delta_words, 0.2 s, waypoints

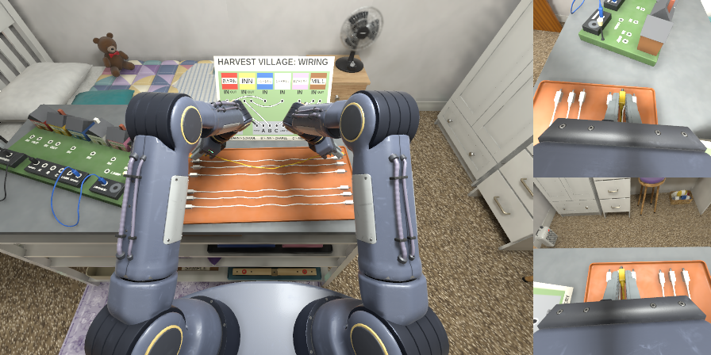R 242 609 543, 69 72 8, 10 1 -99, 11. L -238 608 534, -69 72 -1, -1 -1 100, 11. Base. Head 0 54. Camera 696, 0 81 58, 100 0 0

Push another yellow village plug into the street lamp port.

R left 5 up 25 near 45 tipnear 1 cw 2 tipleft 10 close 11 L right 5 up 25 near 43 tipright 10 close 11 B500500500
